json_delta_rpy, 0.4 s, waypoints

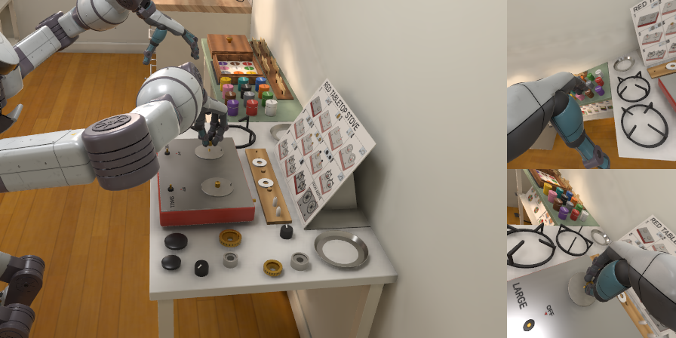R 740 105 110, 0 0 -100, 83 56 0, 3, tips 21 45 153, 34 69 154, 9 69 154. L 643 415 244, 1 0 -100, -94 -34 -1, 119, tips 22 29 142, 30 -145 144, 6 -145 145. Base. Camera 576 -1195 843, 19 82 -53, 98 -18 8

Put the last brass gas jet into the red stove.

{"right": {"position": {"x": -1.5, "y": 1.1, "z": -3.9}, "rotation": {"roll": 0.1, "pitch": 0.5, "yaw": 0.3}, "grip": 0.00, "thumb": {"thumb_x": 0.3, "thumb_y": 10.8, "thumb_z": -3.2}, "index": {"index_x": -1.1, "index_y": -5.4, "index_z": -1.5}, "middle": {"middle_x": -0.4, "middle_y": -5.8, "middle_z": -2.8}}, "left": {"position": {"x": 0.2, "y": 0.0, "z": -0.1}, "thumb": {"thumb_x": 0.0, "thumb_y": 1.0, "thumb_z": -0.1}, "index": {"index_x": 0.0, "index_y": -0.1, "index_z": -0.6}, "middle": {"middle_x": 0.0, "middle_y": -0.4, "middle_z": -0.2}}, "base": {"forward": 0.1, "left": 0.1, "turn_left": 0.0}}
